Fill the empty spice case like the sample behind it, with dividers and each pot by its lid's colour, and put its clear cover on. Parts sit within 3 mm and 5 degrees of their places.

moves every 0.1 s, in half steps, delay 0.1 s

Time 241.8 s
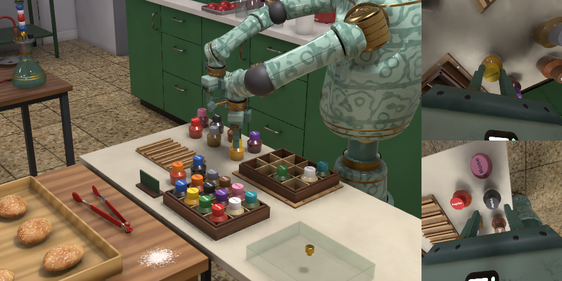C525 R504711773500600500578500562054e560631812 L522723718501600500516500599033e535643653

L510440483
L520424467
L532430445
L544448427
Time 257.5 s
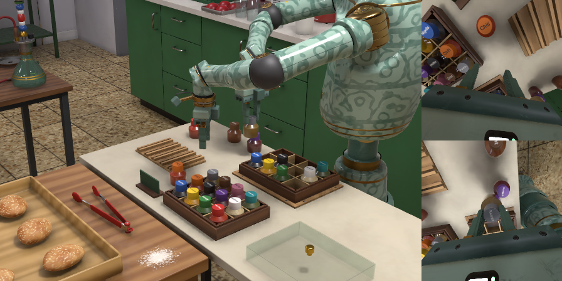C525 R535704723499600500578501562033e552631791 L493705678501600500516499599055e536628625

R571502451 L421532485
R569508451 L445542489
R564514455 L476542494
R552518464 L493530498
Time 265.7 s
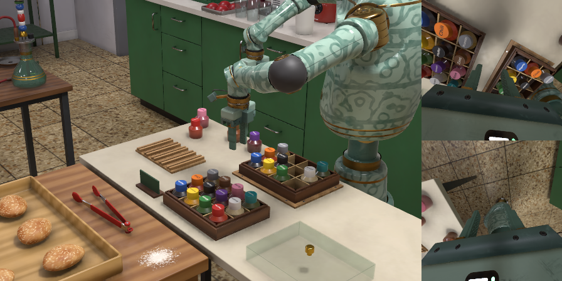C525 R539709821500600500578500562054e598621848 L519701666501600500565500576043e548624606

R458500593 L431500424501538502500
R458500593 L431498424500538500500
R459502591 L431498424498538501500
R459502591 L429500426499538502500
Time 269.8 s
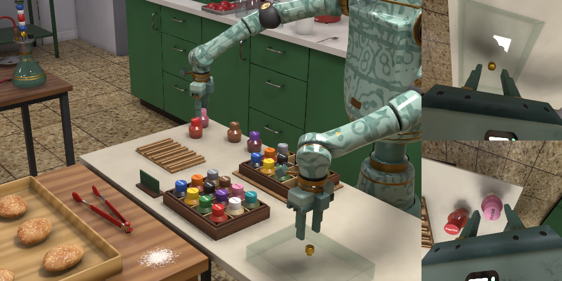C525 R490722789500600500540500592054e553633800 L561711562500600500578500562043e625631583

hold
R502500501500500500460
R502500501500500500460
R500498500500500500460
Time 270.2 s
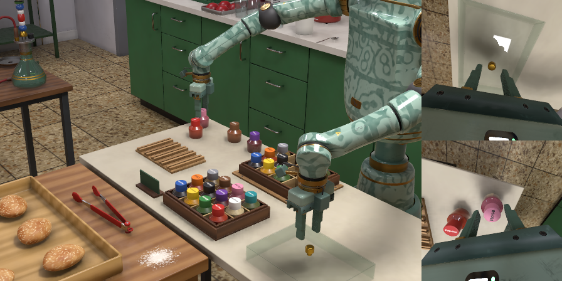C525 R490723789500600500540500592052e553633800 L561711562500600500578500562043e625631583

R500498500500500500490
R500496500500500500490
R502480499500500500490
R503458497
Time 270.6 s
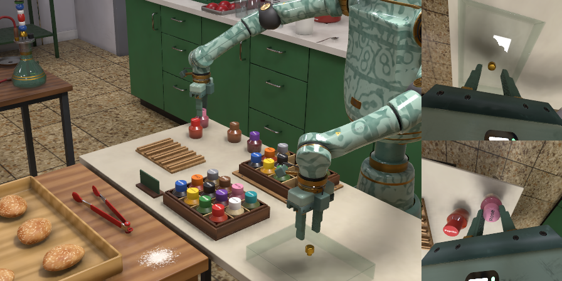C525 R490723789500600500540500592033e553633800 L561711562500600500578500562043e625631583

R515434485
R527418470
R542426451e516448541
R556444432e515458531
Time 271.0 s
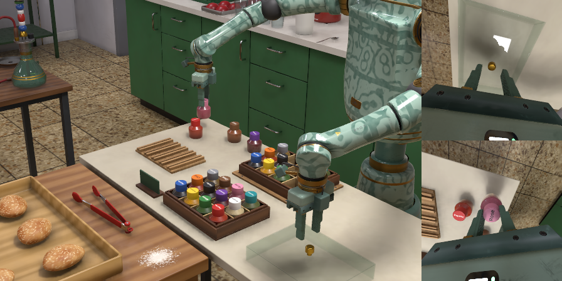C525 R493709786499600500540500592033e555625808 L561711562500600500578500562043e625631583

R566466423e509474518
R568482418e504486507
R572492415e497492497
R572498415
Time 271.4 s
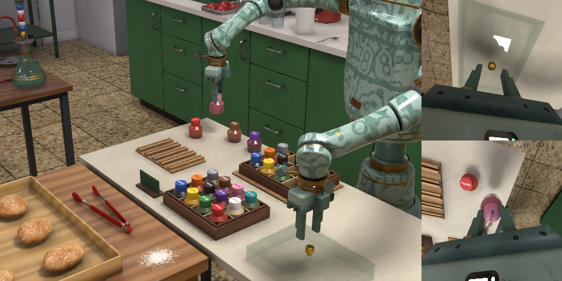C525 R506701769499600500540500592033e557618813 L561711562500600500578500562043e625631583

R572498415
R570498418
R570498418
R570500416
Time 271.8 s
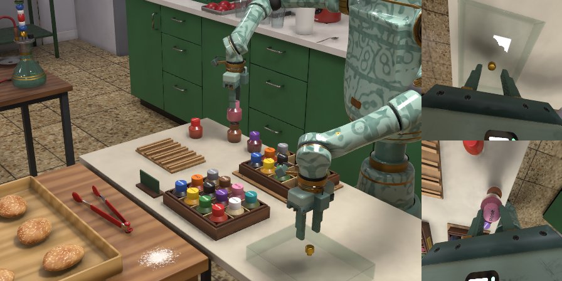C525 R522701751500600500540500592033e555618809 L561711562500600500578500562043e625631583

R570500416e471500450
R568498418
R568498418
R570498418500500500500
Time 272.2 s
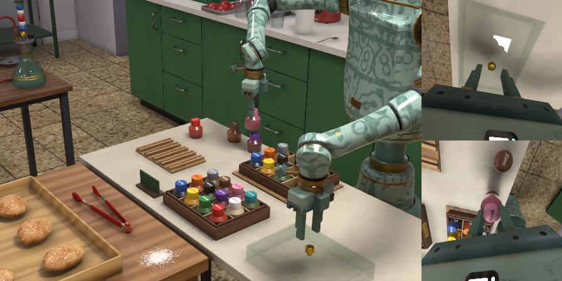C525 R537701732500600500540500592033e548619798 L561711562500600500578500562043e625631583

R571498420
R570498418
R570498418
R568500418
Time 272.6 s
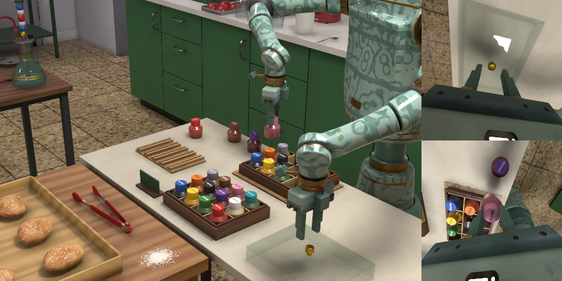C525 R552701713500600500540500592033e543621780 L561711562500600500578500562043e625631583

R566502419
R566504419
R567514421
R561526429
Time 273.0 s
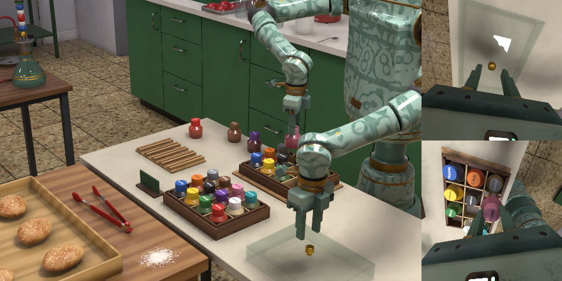C525 R567702695500600501540500591033e542623758 L561711562500600500578500562043e625631583

R541534453
R517534479
R505522495
hold
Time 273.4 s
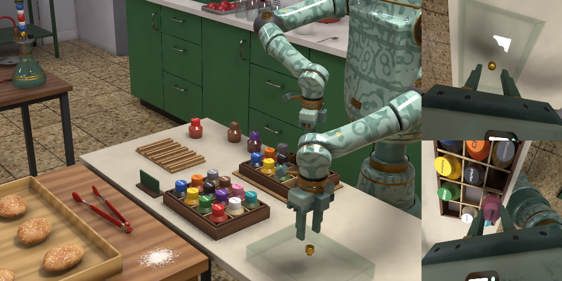C525 R576709684500600500540500591033e546629745 L561711562500600500578500562043e625631583

hold
hold
R502504499
R503508497
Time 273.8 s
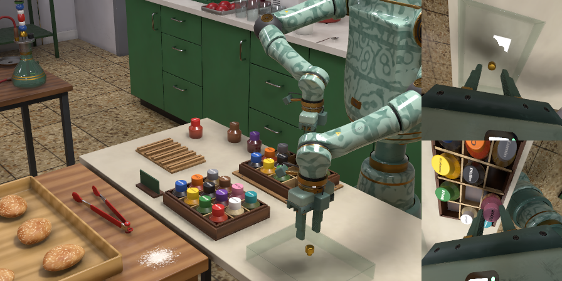C525 R576710684500600500540500592033e546630745 L561711562500600500578500562043e625631583

R503512497
R502516499
R500522500
R500526500
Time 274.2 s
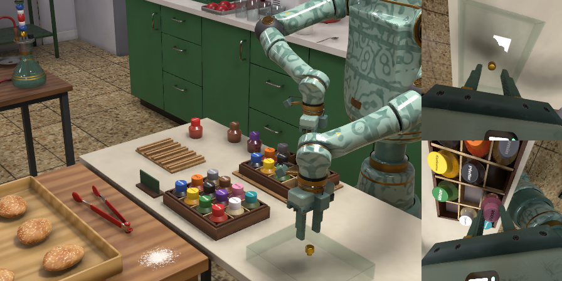C525 R577713683500600500540500592033e547632744 L561711562500600500578500562043e625631583

R501530502
R501532502
R500522500
R500512500
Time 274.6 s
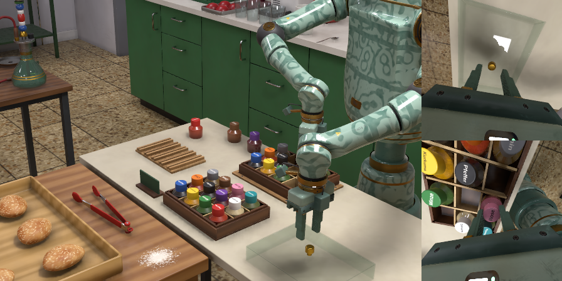C525 R577719683500600500540500591033e549637744 L561711562500600500578500562043e625631583

hold
R502500501
hold
hold
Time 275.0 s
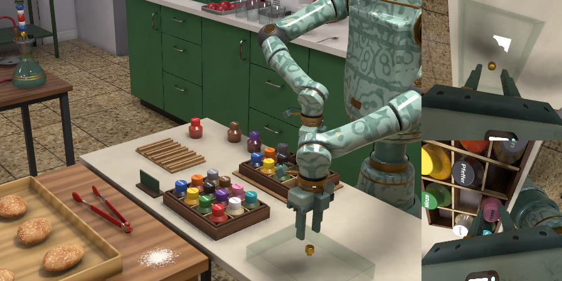C525 R577721683500600500540500591033e549638744 L561711562500600500578500562043e625631583

R500498500500500500510
hold
hold
hold
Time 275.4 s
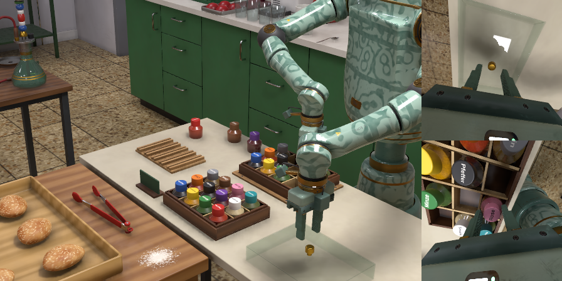C525 R577721683500600500540500591043e549638744 L561711562500600500578500562043e625631583

R501498502
R501484502
R501464502500500500511
R499436502
R494416508
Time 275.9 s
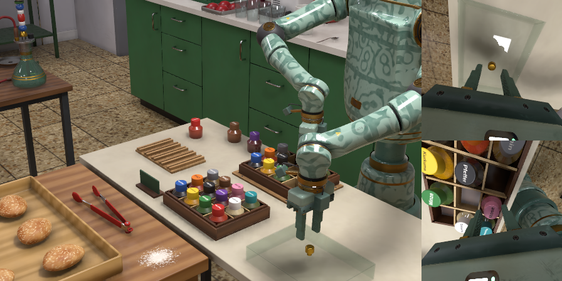C525 R577717683500600500540500592053e548635744 L561711562500600500578500562043e625631583

R475424530
R458446556
R444470574
R437490584
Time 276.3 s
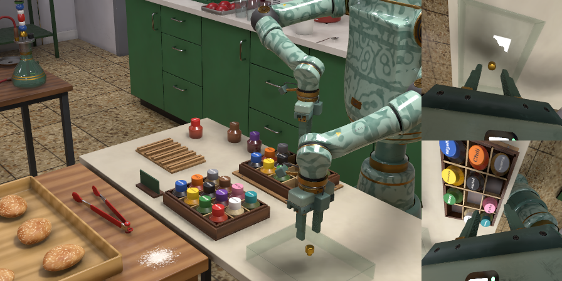C525 R571702690500600500540500592054e543624752 L561711562500600500578500562043e625631583

R433498587
R433500585
R435500585
R435500585
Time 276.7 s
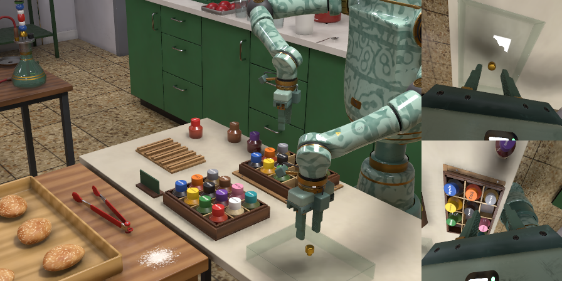C525 R557701709500600500540500592054e542621775 L561711562500600500578500562043e625631583

R435500585
R435500585
R435500585
R435502585
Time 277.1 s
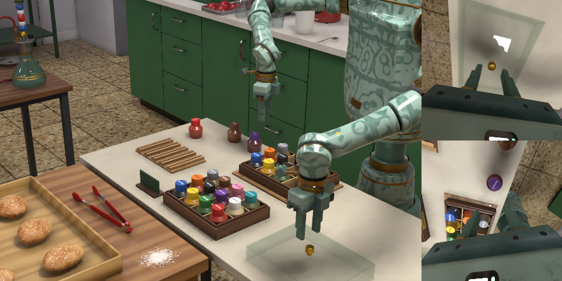C525 R542701728500600500540500592054e547619795 L561711562500600500578500562043e625631583

R433506585
R435514585
R442534575
R453552561
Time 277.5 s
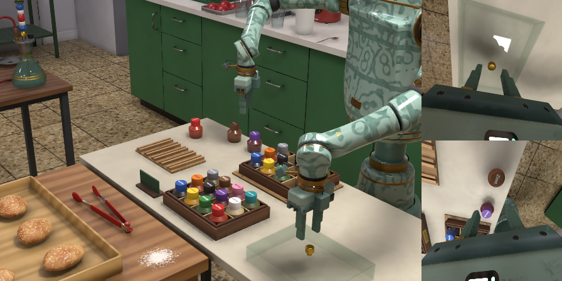C525 R527702747500600500540500592054e554619808 L561711562500600500578500562043e625631583

R472554539
R488544516
R499524502
hold
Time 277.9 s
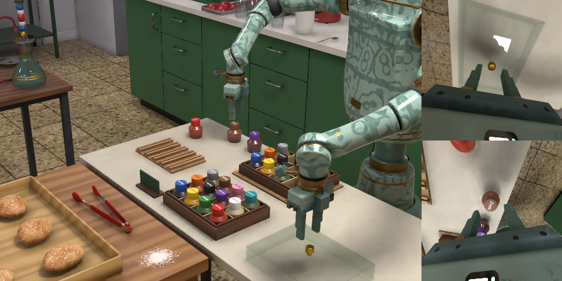C525 R520713756500600500540500592054e555624809 L561711562500600500578500562043e625631583

hold
R498514499
R495528497
R498532499
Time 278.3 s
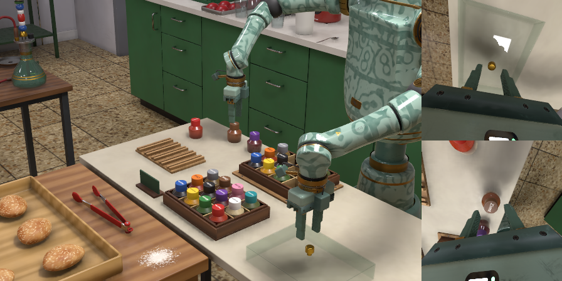C525 R520715756500600500540500591054e555625808 L561711562500600500578500562043e625631583

R500530500
R500520500
R500510500
hold
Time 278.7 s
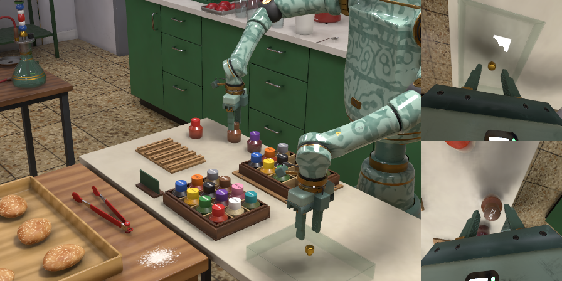C525 R520722756500600500540500591054e555628806 L561711562500600500578500562043e625631583

hold
R500498500500500500460
R501500502500500500460
R502500501500500500464
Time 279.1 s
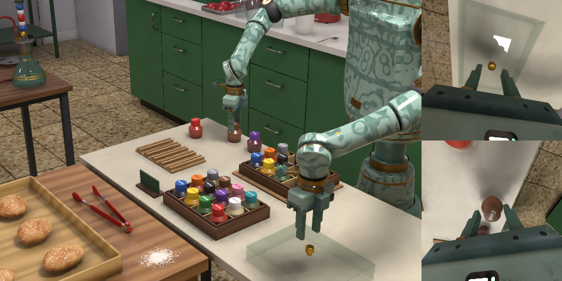C525 R519722756500600500540500592036e555628806 L561711562500600500578500562043e625631583

hold
R500496500
R500480500
R501460498e498474509
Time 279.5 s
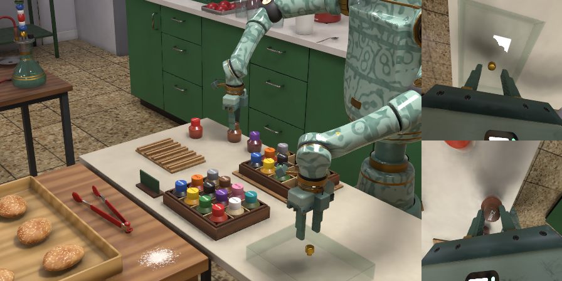C525 R520722756500600500540500591033e555628806 L561711562500600500578500562043e625631583

R508432492
R515408481
R528406465
R540418451
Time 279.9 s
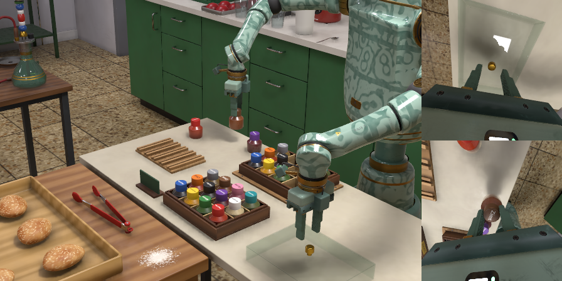C525 R522706753499600500540500591033e555621809 L561711562500600500578500562043e625631583

R552438435
R561458422
R566478417
R566490417e468492436
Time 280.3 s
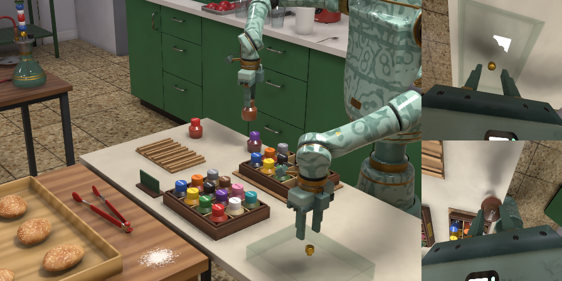C525 R534694737500600500540500591033e552616805 L561711562500600500578500562043e625631583

R566496417
R567498415
R568500416
R570498416
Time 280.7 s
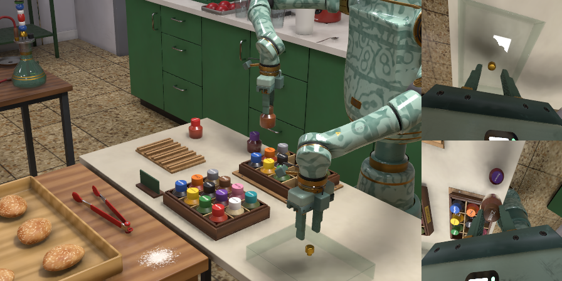C525 R548693719500600500540500592033e545615789 L561711562500600500578500562043e625631583

R568500416
R565506419
R557530430
R544554448
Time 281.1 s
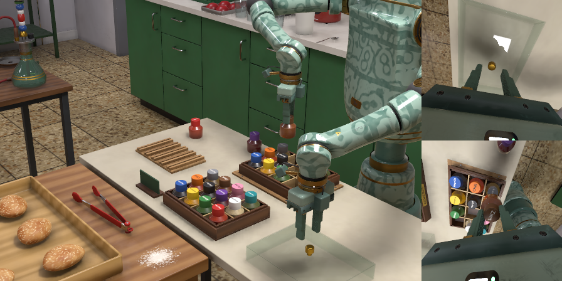C525 R563695700500600501540499592033e541616768 L561711562500600500578500562043e625631583

R525556470
R511548488
R501536498
R500526500
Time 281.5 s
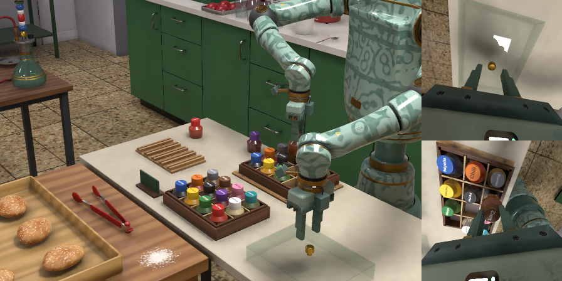C525 R568707694500600500540500592033e543625757 L561711562500600500578500562043e625631583

R501514502
hold
hold
hold
R499502502
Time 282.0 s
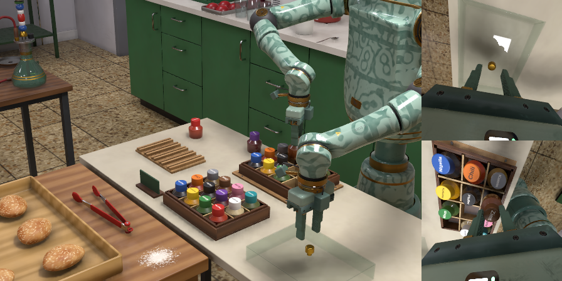C525 R567709694500600500540500592033e543628757 L561711562500600500578500562043e625631583

R498508501
R498512501
R501514502
R502520501
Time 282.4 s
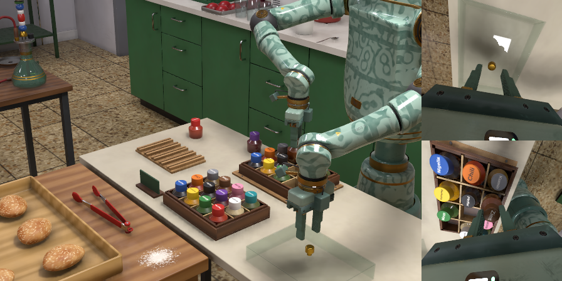C525 R567712694500600500540500592033e544629757 L561711562500600500578500562043e625631583

R502528499
R500532500
R500532500
R502522501
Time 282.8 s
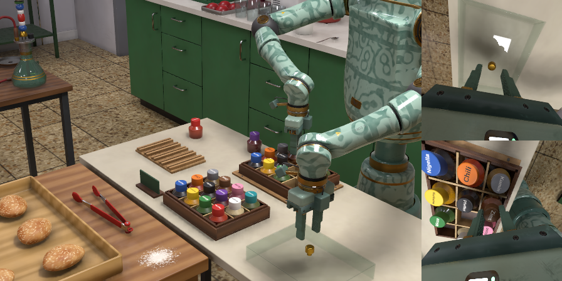C525 R567718694500600500540500591033e545633757 L561711562500600500578500562043e625631583

R502512501
hold
R500500500
hold
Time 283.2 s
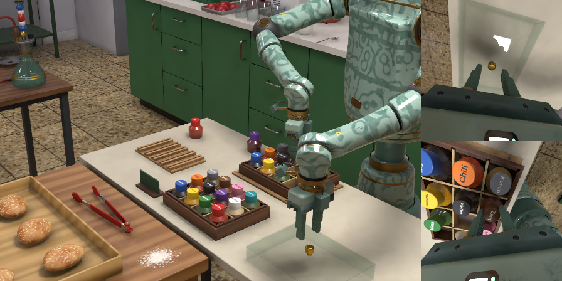C525 R567721694500600500540500592033e546636757 L561711562500600500578500562043e625631583

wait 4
R500500500
hold
hold
R500502500500500500510
hold
hold
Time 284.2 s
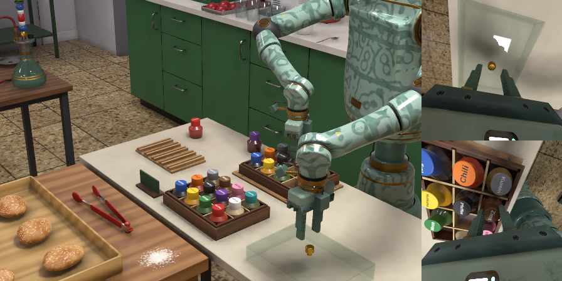C525 R567721694500600500540500591038e546636757 L561711562500600500578500562043e625631583

hold
R501490502
R501476502
R501454502501500502511
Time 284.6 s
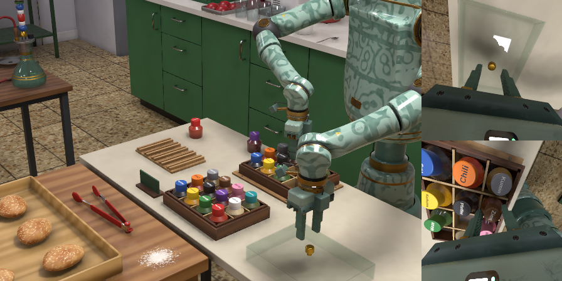C525 R567720694500600500540500592043e546636757 L561711562500600500578500562043e625631583

R499430502
R489422513500500500500
R474430534
R459452555
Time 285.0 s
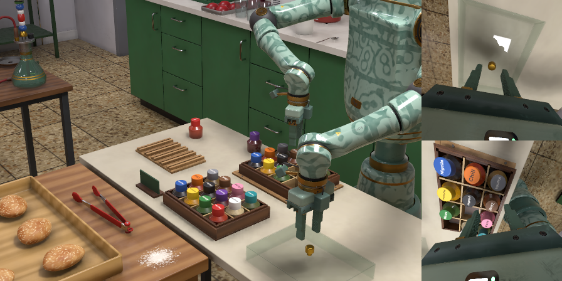C525 R566707696499600500540500592054e543626759 L561711562500600500578500562043e625631583

R445478572
R439496579
R440502581
R440506581
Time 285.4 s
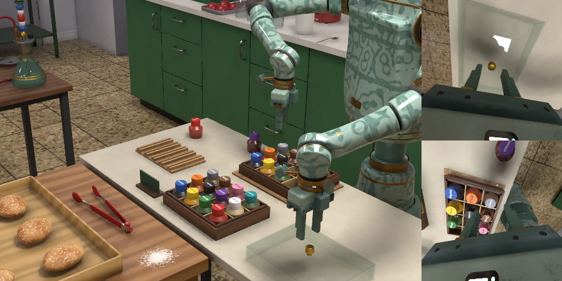C525 R555701710500600500540500592054e542620777 L561711562500600500578500562043e625631583

R439512579
R443526572
R453546561
R467554545
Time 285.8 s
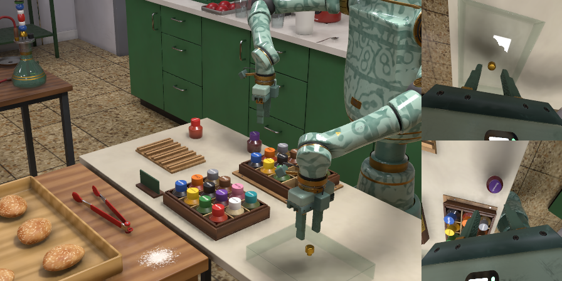C525 R542704728500600500540500592054e547621794 L561711562500600500578500562043e625631583

R485546521500500500500
R497530505
hold
hold
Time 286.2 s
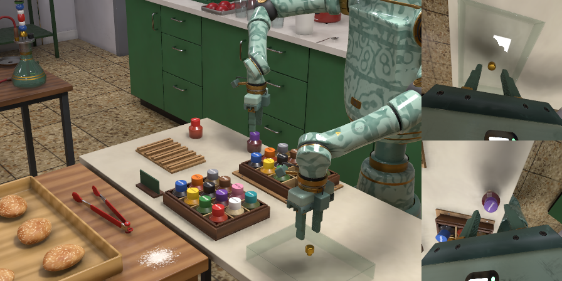C525 R537714734500600500540500592054e549626797 L561711562500600500578500562043e625631583

hold
R500500500
R500502500
R498514501
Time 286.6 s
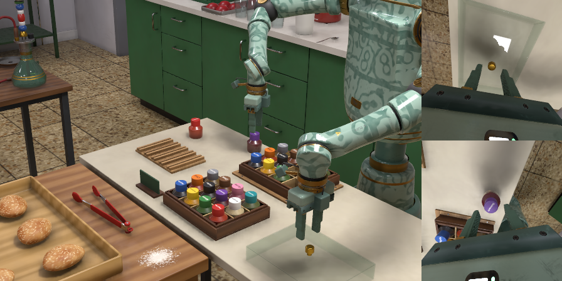C525 R537714734500600500540500592054e549626797 L561711562500600500578500562043e625631583

R496526499
R496532499
R498530501
R502522499
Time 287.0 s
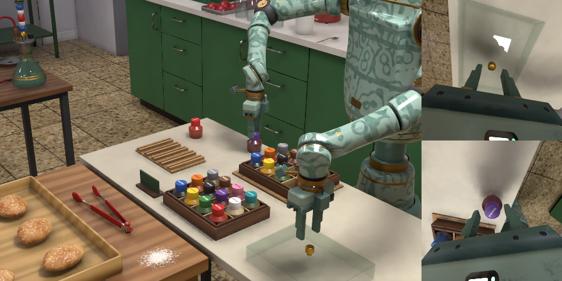C525 R536720734500600500540500592054e549629795 L561711562500600500578500562043e625631583

R502510499
hold
R501500502
R501500502500500500460
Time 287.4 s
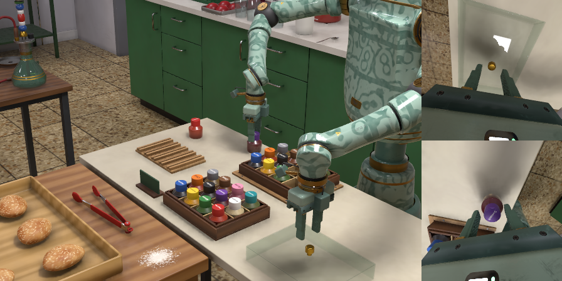C525 R536723733500600500540500592054e549631794 L561711562500600500578500562043e625631583

R500500500500500500460
R500498500500500500467
hold
R500496500
R502482499
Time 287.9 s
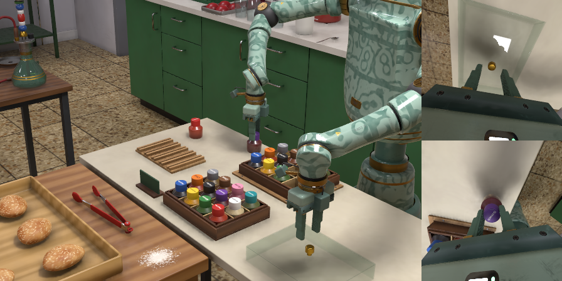C525 R536723734500600500540500592033e549631794 L561711562500600500578500562043e625631583

R502462499
R504436493
R507416481
R515410467
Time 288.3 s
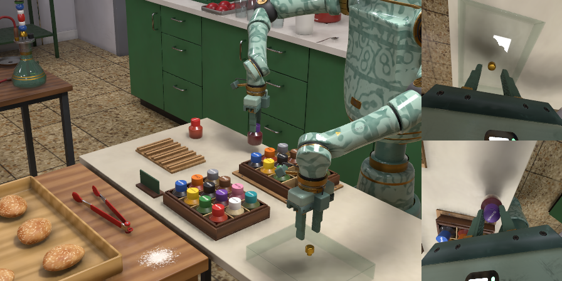C525 R537712732500600500540500592033e549626796 L561711562500600500578500562043e625631583

R526418451e480454466
R533436434e476464444
R538454421e476474428
R544472413
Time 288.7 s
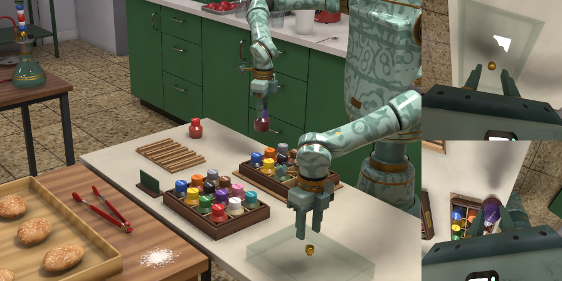C525 R543696720500600500540500592033e545617790 L561711562500600500578500562043e625631583

R545486408
R545494408
R545498408
R545498408
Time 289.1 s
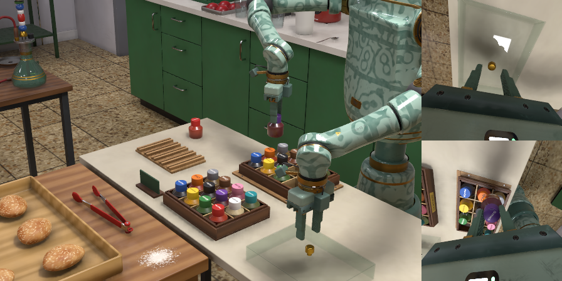C525 R552694700500600501540499592033e541615770 L561711562500600500578500562043e625631583

R545500410
R544514413
R540532422
R527550447
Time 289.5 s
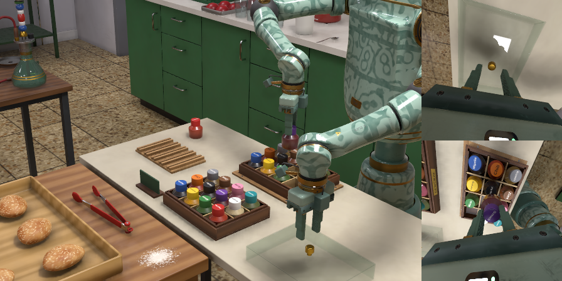C525 R562696680500600501540499592033e543617748 L561711562500600500578500562043e625631583

R515562471
R506556490
R502540499
R501520502
